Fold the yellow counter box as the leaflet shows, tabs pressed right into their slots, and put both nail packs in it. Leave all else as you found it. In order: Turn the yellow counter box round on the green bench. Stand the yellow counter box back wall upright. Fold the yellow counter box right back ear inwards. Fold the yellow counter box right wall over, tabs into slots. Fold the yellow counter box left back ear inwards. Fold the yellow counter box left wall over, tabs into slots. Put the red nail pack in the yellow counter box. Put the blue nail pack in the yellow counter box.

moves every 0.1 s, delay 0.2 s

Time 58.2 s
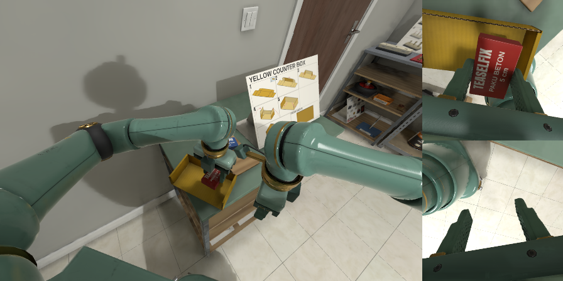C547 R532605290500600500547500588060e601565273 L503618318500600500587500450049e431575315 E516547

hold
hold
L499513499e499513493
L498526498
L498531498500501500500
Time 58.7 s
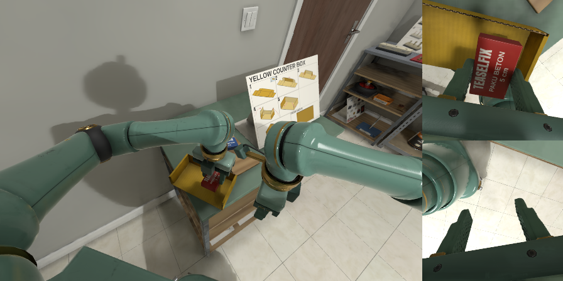C547 R532605291500600500547500588060e601565273 L502621318500600500588500453049e431577314 E516547

L499527499
L500521499
L500513499
L500506499
hold
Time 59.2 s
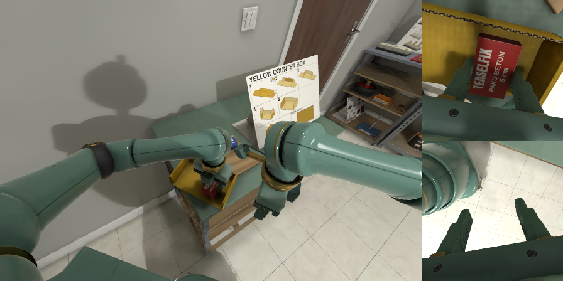C547 R532605291500600500547500588060e601565273 L502634318500600501588500453050e430586309 E516547

hold
L499504499499500500510
L499501499499500500509
L500487499
L500473500500502500500
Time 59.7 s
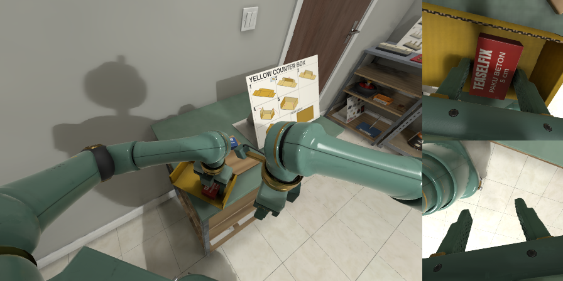C547 R532605290500600500547500588060e601565272 L502635318500600500588500453058e430586309 E516547

L500461502500507500500e501478514
L501455506500513500500e504474515
L506460519500517500500e510476514
L511471533500518500503e516483511
L514485543500517500500e522493506
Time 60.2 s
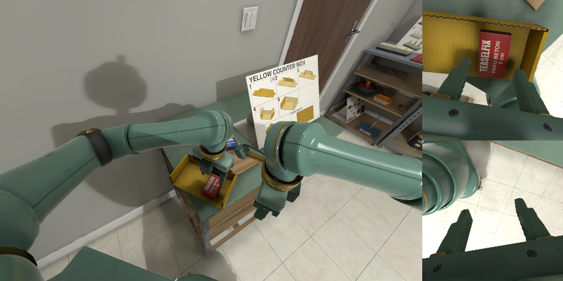C547 R532605291500600500547500588060e601565273 L504615323500600500577500436060e432575316 E516547

L515495548500517500504e526500502
L516499549501517500500e531502500
L516500549501517500503
L516501550502517499500
L516503548502517499500
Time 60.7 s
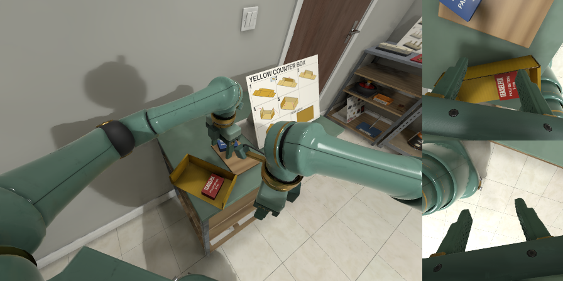C547 R532605290500600500547500588060e601565273 L511612346500600499556499417068e447573317 E516547

L513510539502517500500
L510516529502516500500
L505519518502514499500
L502517509502511499500
L500511503502506500500
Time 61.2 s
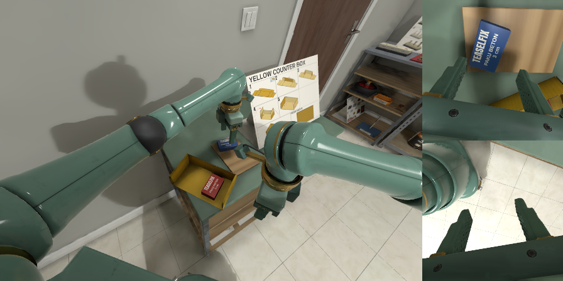C547 R532605290500600500547500588060e601565273 L517618364500600498529499404068e464569315 E516547

hold
hold
hold
L500510500
L501520500
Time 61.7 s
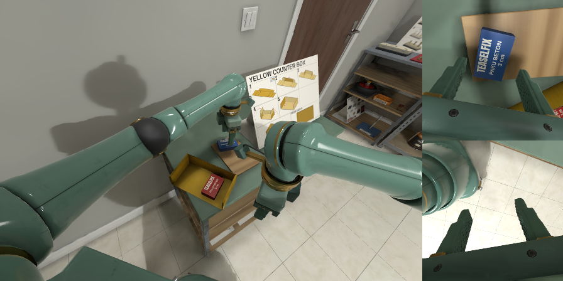C547 R532605291500600500547500588060e601565273 L517621365500600500523500403068e465570315 E516547

L502525500
L501523500
L500516500
L500508499500501499460
L500503499500501499460
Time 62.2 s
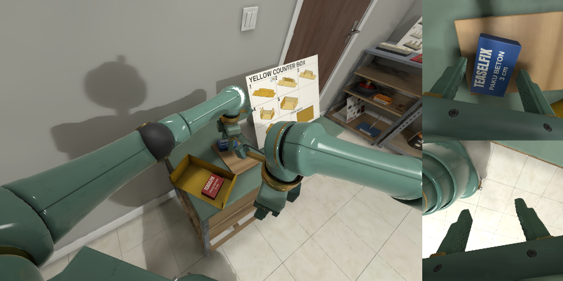C547 R532605290500600500547500588060e601565273 L517632365500600500524500403068e468572313 E516547

L500501500500500500460
L500500500500500500490
L500500500501500500490
L500500500501500500490
hold
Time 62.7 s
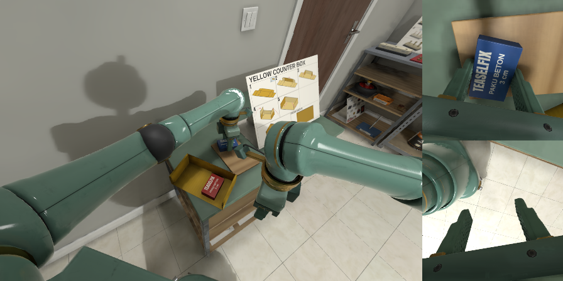C547 R532605291500600500547500588060e601565273 L517633365500600500523500403050e467573313 E516547

hold
L500500500500500500500
hold
hold
L500489500500497500500
L499476499500494500500
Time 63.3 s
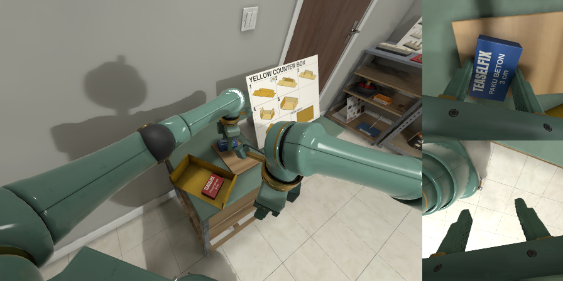C547 R532605291500600500547500588060e601565273 L517632365500600500523499403050e468573313 E516547

L497463497500490500500
L493457492500486500500
L485462482500484500500
L475474472499484501500
L469488466499484501500
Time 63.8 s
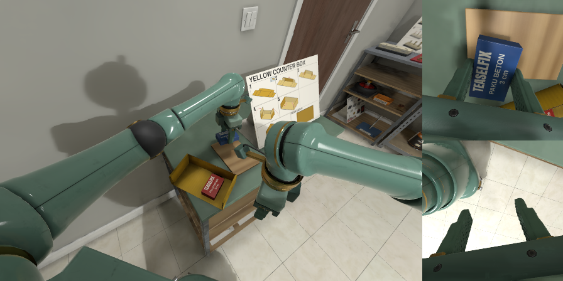C547 R532605290500600500547500588060e601565272 L513615360501600501545501411050e458573315 E516547

L467495463499483501500
L467499461498483500500
L467500460498484500500
L467500460498484501500
L467500462498483501500
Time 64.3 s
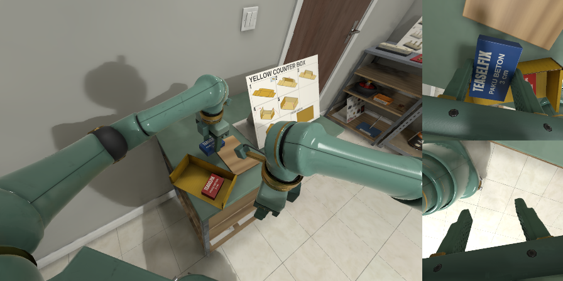C547 R532605290500600500547500588060e601565272 L498613343501600502567501426050e433576315 E516547

L472505467498483500500
L478510474498484500500
L486513483499486500500e484507490
L493513491499489500500
L497508496
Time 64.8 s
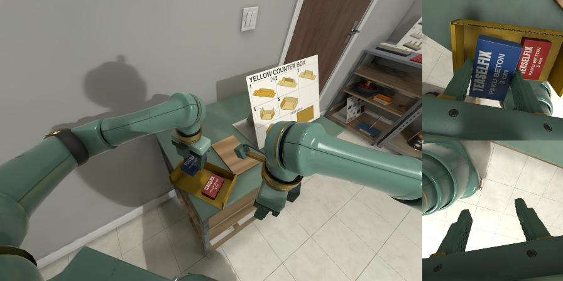C547 R532605291500600500547500588060e601565273 L485617328500600501586500448050e416576310 E516547

L499502499500498501500
hold
hold
L501513500
L502526500
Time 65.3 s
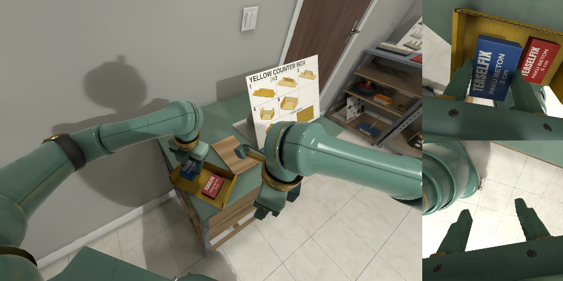C547 R532605291500600500547500588060e601565273 L484620327500600500588500453049e415577310 E516547

L501531499
L501528499501501499500
L500521499e501517488
L500513499
L500506500
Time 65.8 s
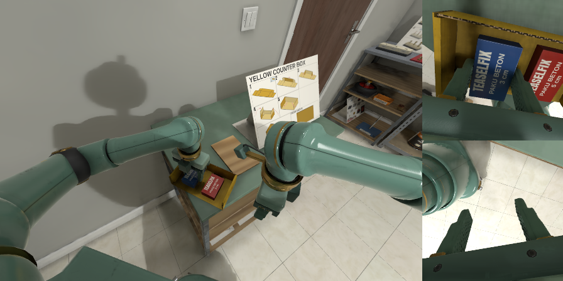C547 R532605291500600500547500588060e601565273 L485634327500600500588500452049e416587304 E516547

L500502500
hold
hold
L500500499499499501510
L500498499499499500509
L500487500500500500500
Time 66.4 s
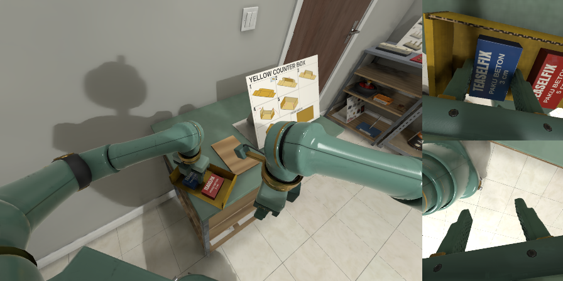C547 R532605291500600500547500588060e601565273 L485635327500600501588500452052e417588303 E516547

L499474500
L498462500
L494455501
L484457504
L471464507e476475502
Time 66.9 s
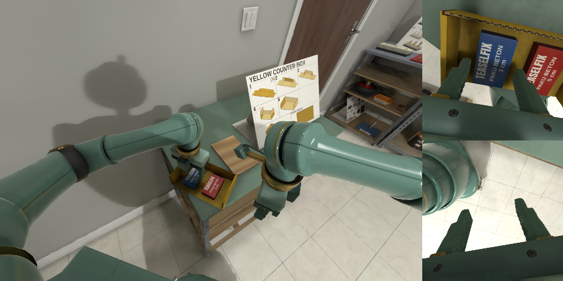C547 R532605291500600500547500588060e601565273 L484620327500600501588500452058e414578309 E516547

L460476509e469482492
L455485511e465486486
L453489511e465487482
L453490511e467488480
L458491510
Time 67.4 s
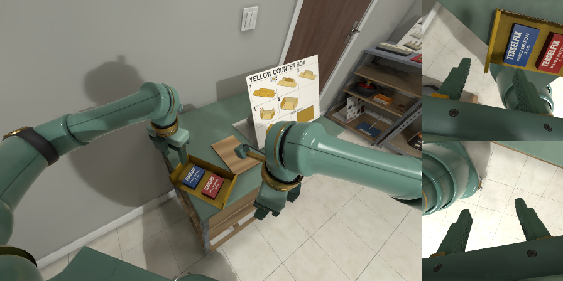C547 R532605290500600500547500588060e601565273 L466608332501600500588500452058e398568304 E516547

L464493509
L473494507
L482496504
L490498502
hold
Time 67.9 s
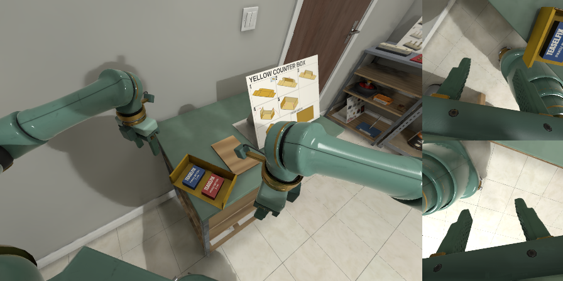C547 R532605290500600500547500588060e601565273 L447604337501600500588500452058e387563297 E516547

hold
hold
hold
hold
hold
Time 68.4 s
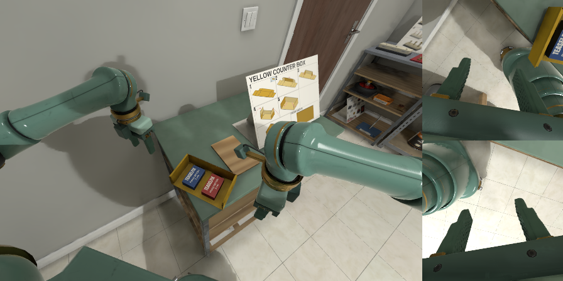C547 R532605291500600500547500588060e601565273 L446604337500600500588500453058e387563297 E516547

hold
hold
hold
hold
hold
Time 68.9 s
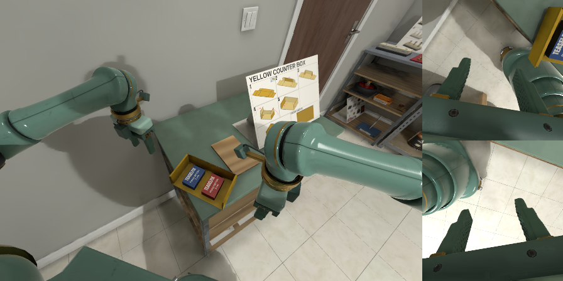C547 R532605291500600500547500588060e601565273 L446604337500600500588500453058e387563297 E516547

done
